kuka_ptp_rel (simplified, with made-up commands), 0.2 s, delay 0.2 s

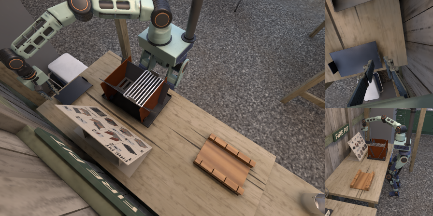R joints 44 77 56 48 -58 76 -95, 642 -280 104, -2 -1 -100, 100 2 -2, 33. Torso joints 377. Base. Camera 669 452 906, -38 -22 -90, -60 80 6

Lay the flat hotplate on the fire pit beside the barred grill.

PTP_REL {A1 -0.13, A2 0.38, A3 -0.20, A4 -0.23, A5 -0.06, A6 -0.24, A7 -0.11}
GRIP(19.0)
